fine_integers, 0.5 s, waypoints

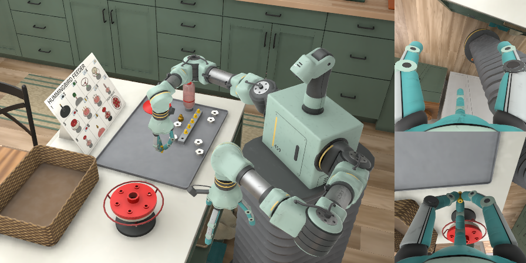R 377 -405 164, 0 0 -100, -12 99 0, 7, tips 0 -11 146, 10 6 147, -11 6 146. L 429 142 324, 0 0 -100, 0 -100 0, 142, tips 0 82 147, 71 -41 147, -71 -41 147. Base. Camera 921 884 1362, -37 -68 -63, -88 47 1
37675,-40481,16420,-1913,31345,-11,690,0,-1083,14633,954,557,14666,-1089,610,14621,42932,14220,32407,-31392,-9,21,14210,0,8201,14657,7109,-4105,14653,-7109,-4104,14653,0,0,0

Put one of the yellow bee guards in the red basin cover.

53077,-25568,19931,-3057,31268,-4,0,0,-267,14207,-64,-30,14055,20,-32,13974,42952,14250,32368,-31404,-8,7,14210,0,8202,14656,7109,-4105,14653,-7109,-4104,14653,-9,-9,4
